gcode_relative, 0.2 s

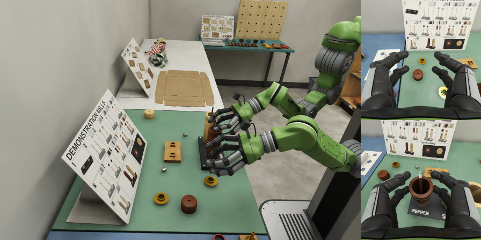R 612 53 977, 84 14 -52, 16 -99 -1, 39, tips 18 -27 146, 18 28 146, -18 31 147, -18 -31 147. L 661 275 1015, 90 -8 -44, -9 -100 0, 51, tips 18 34 146, 18 -33 147, -18 -34 146, -18 34 146. Base. Camera 787 821 1480, -4 -85 -52, -100 2 5

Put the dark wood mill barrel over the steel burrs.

T1 G91 G1 X0.0 Y0.0 Z0.0 A0.0 B0.0 C0.0 S44.7
T1 M100 (thumb) 0.0 -4.1 -0.3
T1 M100 (index) 0.0 3.7 -0.1
T1 M100 (middle) 0.0 2.9 0.9
T1 M100 (ring) 0.0 -2.9 1.0
T2 G91 G1 X0.0 Y0.0 Z0.0 A0.0 B0.0 C0.0 S51.5
